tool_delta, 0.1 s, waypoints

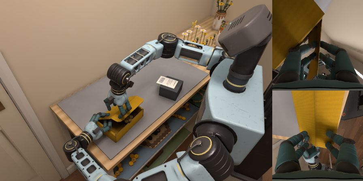R -83 658 569, -9 99 8, 77 12 -63, 46, tips 19 -33 131, 19 29 131, -19 30 130, -19 -33 131. L -140 726 584, 50 9 86, -56 -72 41, 0, tips 18 9 128, 19 -6 127, -19 -9 129, -19 7 128. Base. Camera 846, 0 69 73, 100 0 0

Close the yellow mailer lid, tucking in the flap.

R524497533490501500513t500498500i500510500m500510501r500498500 L501501501499500499500t501479489i500535465m500535474r500469478 B500500500
